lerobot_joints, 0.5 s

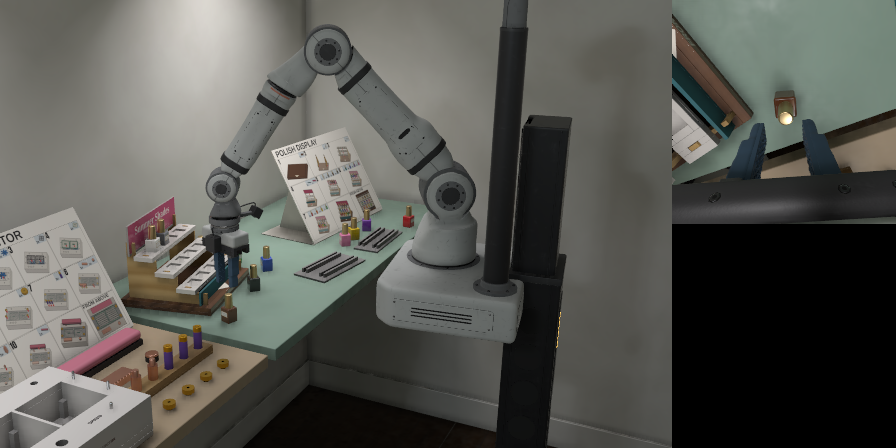R joints -19 36 112 0 32 134, 526 161 105, 0 0 -100, -91 42 0, 34. Torso joints 570. Camera -242 1734 807, 29 -90 -31, -95 -31 1
{"j1.pos": -19.1, "j2.pos": 35.9, "j3.pos": 112.1, "j4.pos": -0.2, "j5.pos": 32.2, "j6.pos": 134.4, "grip.pos": 31, "t1.pos": 569.6}

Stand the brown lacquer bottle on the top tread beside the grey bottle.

{"j1.pos": -19.1, "j2.pos": 37.2, "j3.pos": 112.4, "j4.pos": 0.3, "j5.pos": 30.6, "j6.pos": 134.7, "grip.pos": 31, "t1.pos": 569.6}
